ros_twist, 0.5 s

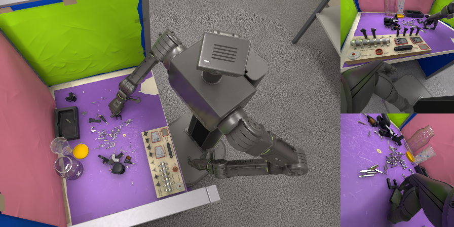R 308 -321 -2, 3 -14 -99, 98 20 0, 21, tips 13 16 90, 14 62 91, 5 37 57, -8 34 52, -18 33 47. L 119 127 41, -48 -49 -73, -88 30 38, 81, tips 13 10 103, 18 -89 104, 3 -90 105, -11 -90 102, -24 -88 86. Base. Camera 457 249 1385, -25 -26 -93, -79 61 4

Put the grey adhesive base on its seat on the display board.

right_twist: {linear: {x: 0.000, y: 0.000, z: 0.031}, angular: {x: 0.00, y: 0.00, z: 0.00}}
right_gripper: {position: 0.017}
right_thumb: {thumb_x: 0.000, thumb_y: 0.000, thumb_z: 0.000}
right_index: {index_x: 0.000, index_y: -0.002, index_z: 0.001}
right_middle: {middle_x: 0.000, middle_y: 0.000, middle_z: 0.000}
right_ring: {ring_x: 0.000, ring_y: 0.002, ring_z: -0.002}
right_little: {little_x: 0.001, little_y: 0.002, little_z: 0.000}
left_twist: {linear: {x: 0.000, y: 0.000, z: 0.000}, angular: {x: 0.00, y: 0.00, z: 0.00}}
left_gripper: {position: 0.081}
left_thumb: {thumb_x: 0.000, thumb_y: 0.000, thumb_z: 0.000}
left_index: {index_x: 0.000, index_y: 0.000, index_z: 0.000}
left_middle: {middle_x: 0.000, middle_y: 0.000, middle_z: 0.000}
left_ring: {ring_x: 0.000, ring_y: 0.000, ring_z: 0.000}
left_little: {little_x: 0.000, little_y: 0.000, little_z: 0.000}
cmd_vel: {linear: {x: 0.000, y: 0.000}, angular: {z: 0.000}}
